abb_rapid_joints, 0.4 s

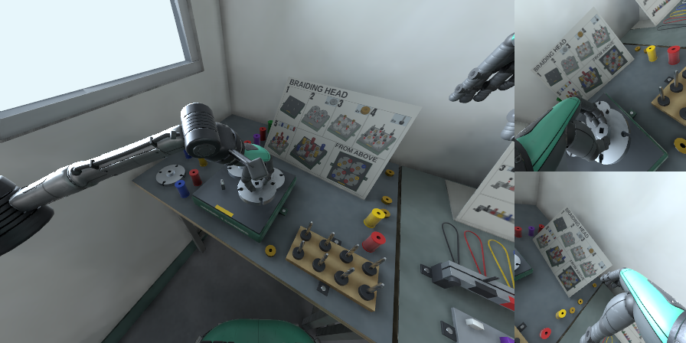R joints 26 107 20 126 97 -87 53, 397 -318 358, 0 -1 -100, 97 -25 0, 96, tips 15 -12 123, 21 106 124, 4 106 125, -13 107 122, -28 104 102. L joints 75 41 -66 123 58 -74 34, 445 8 137, 1 0 -100, -73 68 -1, 22, tips 15 -29 124, 24 -66 125, 6 -67 124, -10 -42 56, -22 -42 51. Torso joints 218. Base. Head 1 36. Camera 155 2 470, 71 1 -71, 2 -100 0
T_ROB_R: MoveAbsJ [26.2,107.0,20.4,126.3,96.8,-87.2,53.3], vmax, fine, tool0;
T_ROB_R: g_MoveTo 96.0;
T_ROB_R: Set_thumb [15.0,-12.1,123.1];
T_ROB_R: Set_index [21.1,105.7,124.2];
T_ROB_R: Set_middle [4.0,106.3,125.3];
T_ROB_R: Set_ring [-12.5,106.7,121.6];
T_ROB_R: Set_little [-28.1,104.4,102.2];
T_ROB_L: MoveAbsJ [75.2,41.1,-66.4,123.3,58.2,-74.5,34.0], vmax, fine, tool0;
T_ROB_L: g_MoveTo 22.0;
T_ROB_L: Set_thumb [15.5,-29.1,123.6];
T_ROB_L: Set_index [24.0,-65.6,124.7];
T_ROB_L: Set_middle [6.0,-66.6,124.4];
T_ROB_L: Set_ring [-10.4,-42.3,55.8];
T_ROB_L: Set_little [-22.0,-41.8,50.6];
Set_torso [217.8];
Set_base [0.0,0.0,0.0];
Set_head [1.0,36.0];

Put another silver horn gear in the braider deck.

T_ROB_R: MoveAbsJ [26.2,107.1,20.4,126.3,96.8,-87.3,53.4], vmax, fine, tool0;
T_ROB_R: Set_thumb [14.9,-12.0,123.1];
T_ROB_L: MoveAbsJ [73.8,44.6,-65.7,124.6,59.1,-73.2,32.4], vmax, fine, tool0;
T_ROB_L: g_MoveTo 7.2;
T_ROB_L: Set_thumb [17.6,-54.4,114.3];
T_ROB_L: Set_index [21.5,-53.4,120.4];
T_ROB_L: Set_middle [5.7,-53.3,119.1];
T_ROB_L: Set_ring [-10.3,-42.2,56.0];
T_ROB_L: Set_little [-21.4,-41.4,51.4];
Set_head [1.1,36.0];
